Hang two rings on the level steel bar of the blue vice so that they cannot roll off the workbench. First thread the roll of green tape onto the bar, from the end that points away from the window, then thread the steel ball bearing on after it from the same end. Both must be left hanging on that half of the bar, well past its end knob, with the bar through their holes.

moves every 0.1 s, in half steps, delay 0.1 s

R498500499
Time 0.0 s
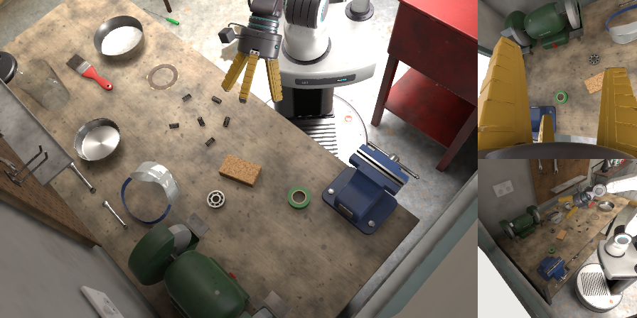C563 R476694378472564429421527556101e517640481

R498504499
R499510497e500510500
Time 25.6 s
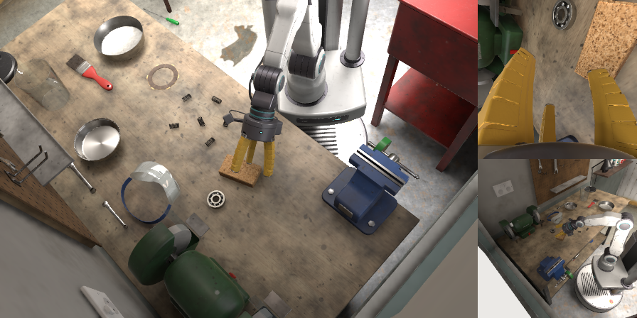C563 R469758365472570434481564575075e510698465

R450508479510478530500
R442512472510480530500
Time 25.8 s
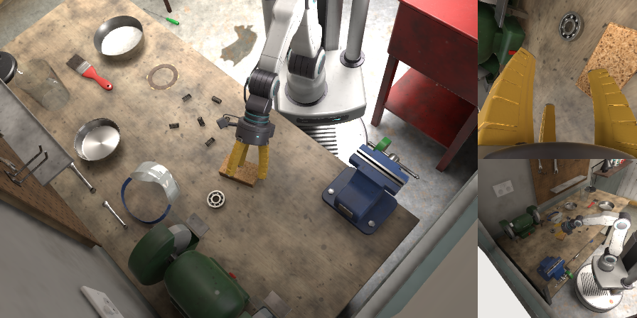C563 R464759363470569434468558575075e508698462

R434516467510482530500
R426522460511484528500
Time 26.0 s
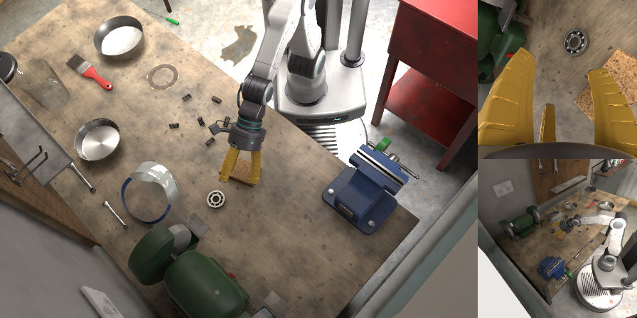C563 R458761359468568435456551574075e506699457

R424526459509486524500
R437524464507492516500
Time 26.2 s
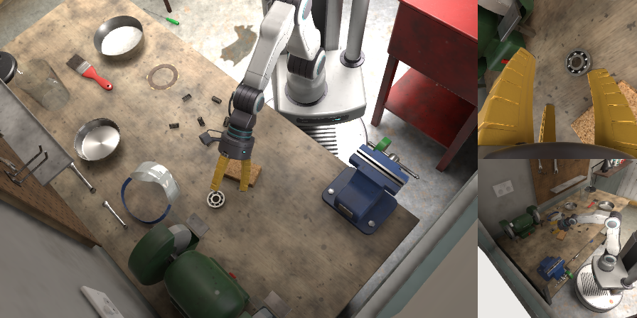C563 R450763355465568435447543573075e502701451

R456516476504496509500
R476506490501498505500
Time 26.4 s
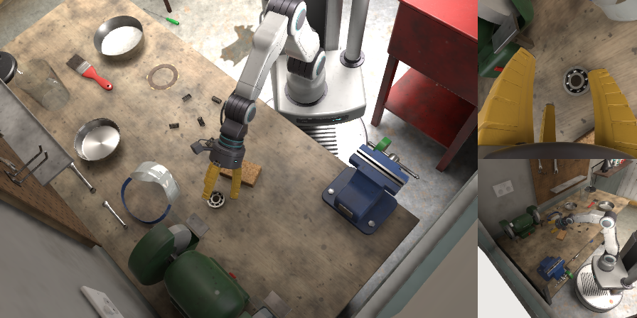C563 R444766351463567436443538573075e498703446

R489502498
hold
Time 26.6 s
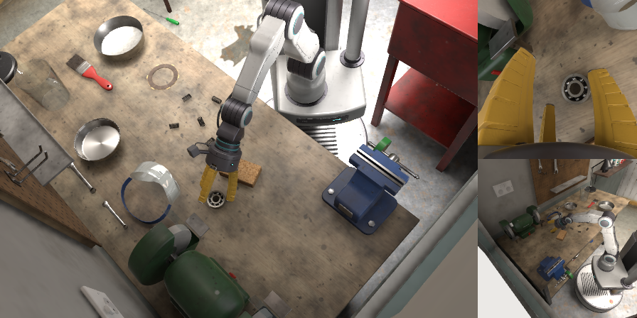C563 R442766350462567436442537573075e497704444

hold
hold
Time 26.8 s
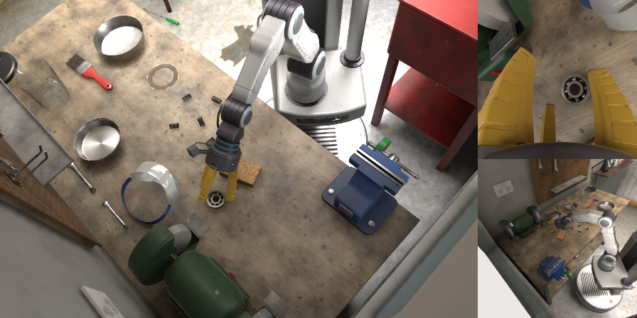C563 R442766350462567436442537573075e496704444

hold
hold
